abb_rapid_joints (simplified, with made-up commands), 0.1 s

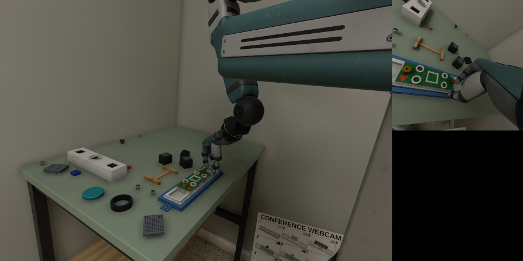R joints 2 74 139 -71 0, 348 3 852, 1 0 -100, 100 -4 1, 11, tips 15 29 124, 15 66 125, 6 44 74. Torso joints 837. Base. Camera -107 387 1133, 79 -55 -26, -55 -83 8
MoveAbsJ [2.4,74.2,139.0,-70.6,-0.3], v10, fine, tool0;
g_MoveTo 11.1;
Set_thumb [14.9,28.6,124.4];
Set_index [14.9,65.7,125.1];
Set_middle [6.1,43.6,73.9];
Set_torso [837.4];
Set_base [0.0,0.0,0.0];

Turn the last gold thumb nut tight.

MoveAbsJ [1.9,75.2,138.2,-70.7,-0.1], v40, fine, tool0;
g_MoveTo 11.3;
Set_thumb [14.6,28.7,124.4];
Set_index [14.7,65.5,125.1];
Set_middle [6.0,43.8,74.2];
